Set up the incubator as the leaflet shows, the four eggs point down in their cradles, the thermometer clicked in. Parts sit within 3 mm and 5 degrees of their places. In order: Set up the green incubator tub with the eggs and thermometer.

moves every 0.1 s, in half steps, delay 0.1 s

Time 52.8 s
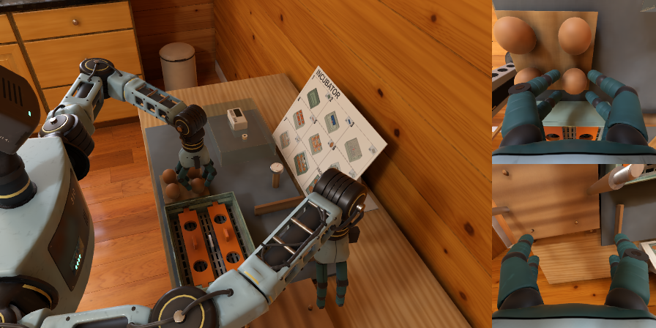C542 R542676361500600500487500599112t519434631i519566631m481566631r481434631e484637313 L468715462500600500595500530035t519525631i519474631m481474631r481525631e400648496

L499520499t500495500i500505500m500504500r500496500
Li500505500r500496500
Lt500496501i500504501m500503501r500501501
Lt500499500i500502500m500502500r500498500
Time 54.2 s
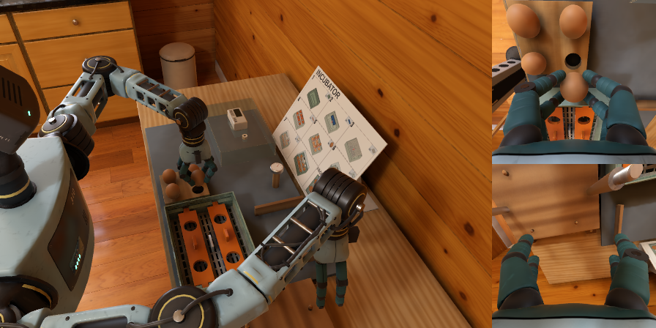C542 R542675361500600500487500599112t519434631i519566631m481566631r481434631e484637313 L470704456500600500595500530022t519519630i519481631m481480630r481520631e405646496

L555464369t499493498m500512496e635440458
L556476365i500512496e637450446
L556484362e634454432
L556492360
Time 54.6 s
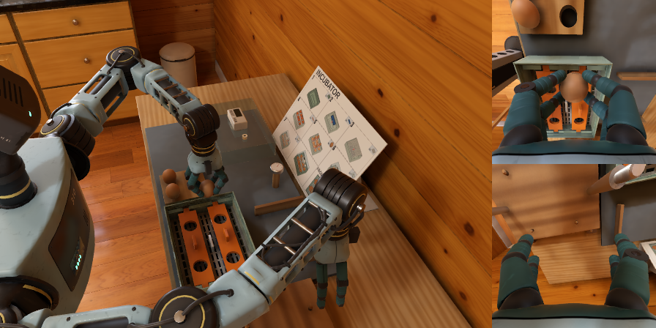C542 R542676361500600500487500599112t519434631i519566631m481566631r481434631e484637313 L479697437500600501595500530021t519519630i519482630m481480630r481520631e426637491

L556500362
L553508368
L547514382
L540520400
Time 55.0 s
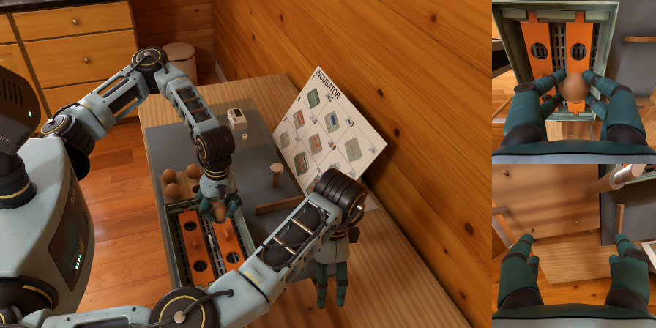C542 R542676361500600500487500599112t519434631i519566631m481566631r481434631e484637313 L489696415499600501595500530021t519519630i519482630m481480630r481520631e446632477

L533526419
L525534434
L518544449
L513556465
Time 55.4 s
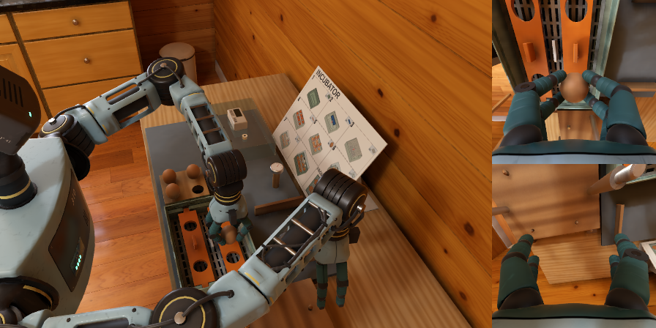C542 R542676361500600500487500599112t519434631i519566631m481566631r481434631e484637313 L494700401499600501595501530021t519519630i519482630m481480630r481520631e456633466

L507558479e519520476
L502554490
L499540496
hold
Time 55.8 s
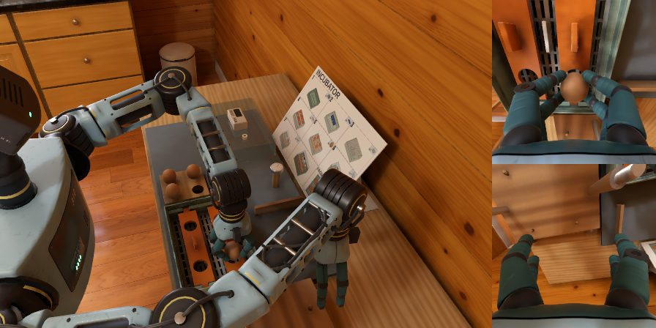C542 R542676361500600500487500599112t519434631i519566631m481566631r481434631e484637313 L496709396499600500595500530021t519519630i519482630m481480630r481520631e460636461

hold
hold
hold
L499500499
hold
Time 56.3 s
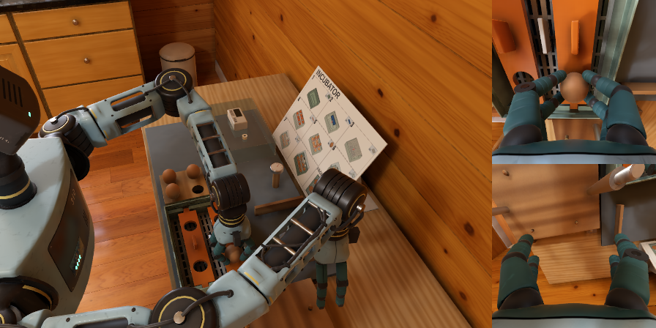C542 R542676361500600500487500599112t519434631i519566631m481566631r481434631e484637313 L496711396500600500595500530021t519519630i519482630m481480630r481520631e460637461

hold
hold
L499498499
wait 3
Lt500494498i500511496r500487495
Lt500497499i500505498m500506498r500494498
Lt500501500i500499500m500499500r500501500
Lt500502500i500498500m500498500r500502500
Lt500504500i500496500m500496500r500504500
L497500500t500507500i500493500m500494500r500506500
Lt499508500i500492500m500493500r500506500
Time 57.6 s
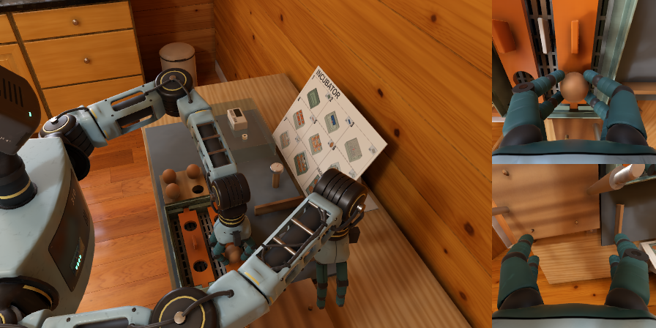C542 R542676361500600500487500599112t519434631i519566631m481566631r481434631e484637313 L496711396500600500595500530026t519521630i519479630m481478630r481523631e460636461

Lt499504501i500495501m500496501r500503501
hold
L499490499
L499474499
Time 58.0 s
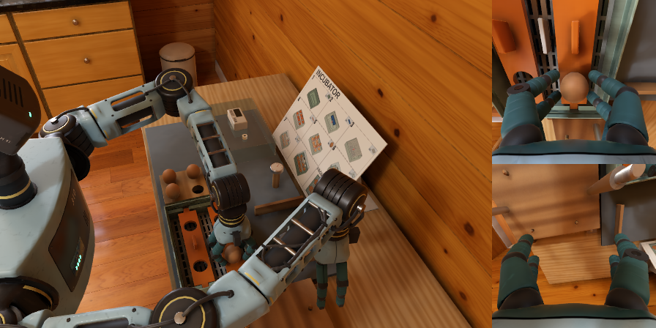C542 R542676361500600500487500599112t519434631i519566631m481566631r481434631e484637313 L496711396500600500595500530040t518528631i519472631m481472631r481528631e460637461

L496450504
L487426513
L471418533
L452424560500500503500
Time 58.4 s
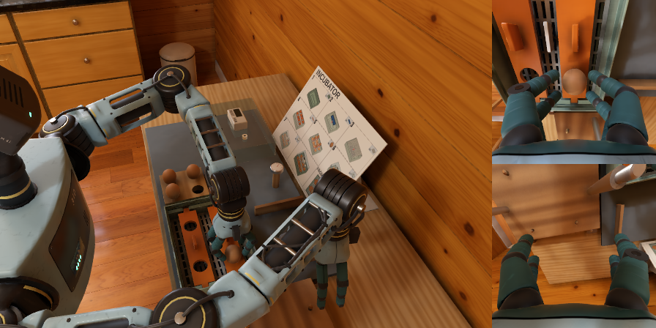C542 R542676361500600500487500599112t519434631i519566631m481566631r481434631e484637313 L496705397500600500595500530040t518528631i519472631m481472631r481528632e459634462

L433444584498500507500
L422468600497500511500
L413488609496500513500
L410502612496500513500
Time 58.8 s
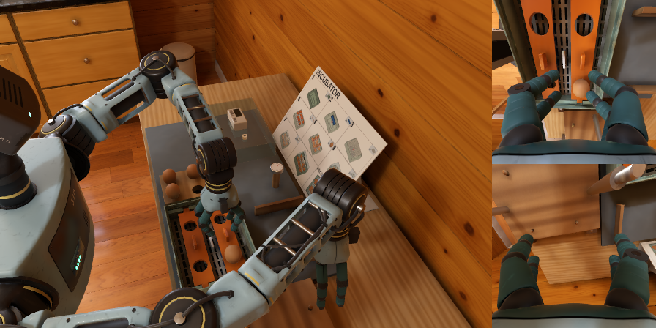C542 R542676361500600500487500599112t519434631i519566631m481566631r481434631e484637313 L487695408498600499595502530040t518528631i519472631m481472631r481528632e449631474

L410512612497500511500
L410520609497502511500
L410524609498502513500
L410528609498500513500
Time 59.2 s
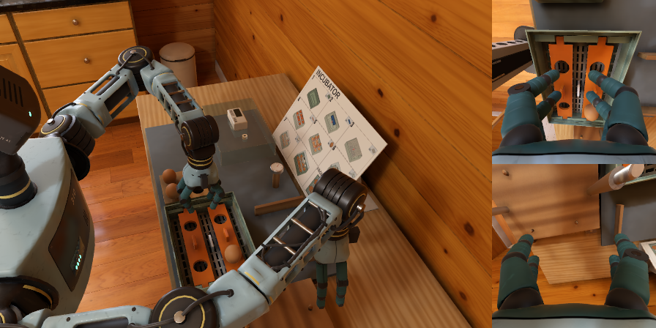C542 R542676361500600500487500599112t519434631i519566631m481566631r481434631e484637313 L474696426493600496595508530040t518528631i519472631m481472631r481528632e430636489

L412530607498500513500
L413532606498500513500
L421534596500500511500
L429538582500500508500
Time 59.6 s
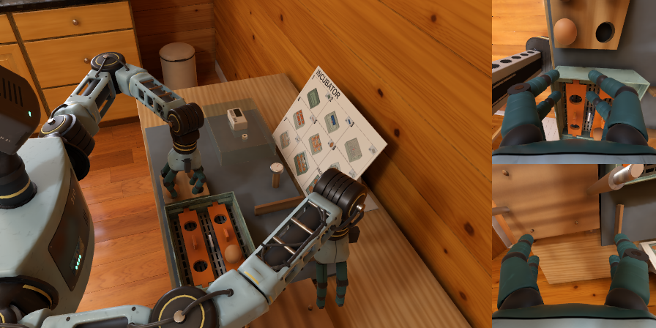C542 R542676361500600500487500599112t519434631i519566631m481566631r481434631e484637313 L460700444487599494595514529040t518528631i519472631m481472631r481528632e408645496

L447538560
L464536538
L480526519
L491516508
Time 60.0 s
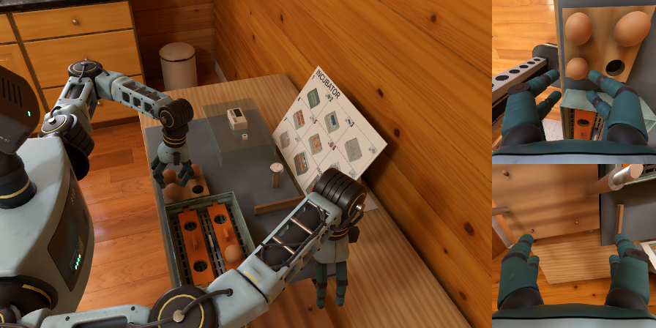C542 R542675361500600500487500599112t519434631i519566631m481566631r481434631e484637313 L451706455484598493594517529040t518528631i519472631m481472631r481528632e392650496

hold
hold
hold
L499500499
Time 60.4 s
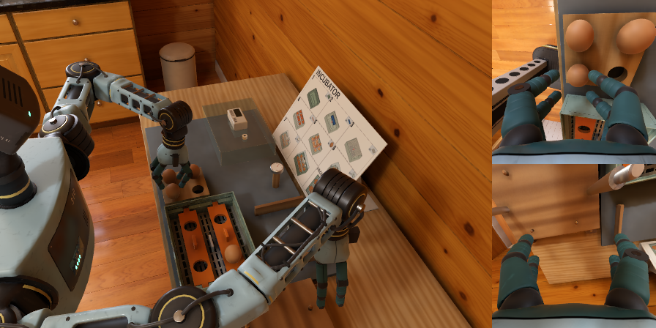C542 R542676361500600500487500599112t519434631i519566631m481566631r481434631e484637314 L450709457484598493594518529040t518528631i519472631m481472631r481528632e391650495

L499510499
L499524499
L497538497
L497544497t500494500i500507500m500507500r500494500
L497542497t500489500i500511500m500511500
